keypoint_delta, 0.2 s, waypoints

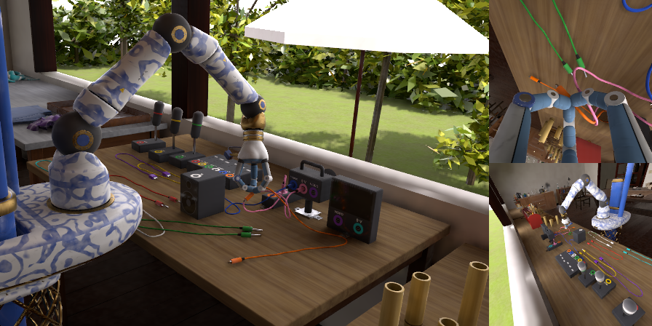R 48 498 1270, 4 92 -39, 91 13 39, 2, tips 0 -8 129, 9 3 132, -9 3 132. Base. Camera 1376, 1 31 95, 100 -5 0

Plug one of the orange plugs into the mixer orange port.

R493490533544502511537493504t500503499i489496492m511496491 B500500500
